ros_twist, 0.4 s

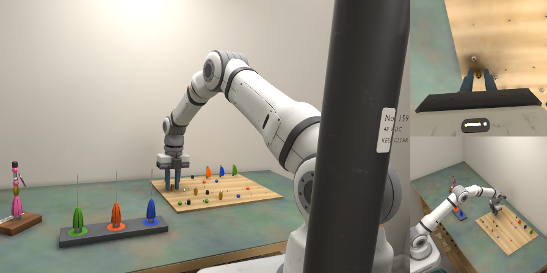R 741 77 28, 0 0 -100, 9 -100 0, 24. Base. Camera -245 342 376, 92 -36 -15, -35 -93 6

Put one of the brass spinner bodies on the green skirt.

twist: {linear: {x: 0.000, y: 0.000, z: 0.000}, angular: {x: 0.00, y: 0.00, z: 0.00}}
gripper: {position: 0.000}
cmd_vel: {linear: {x: 0.000, y: 0.000}, angular: {z: 0.000}}
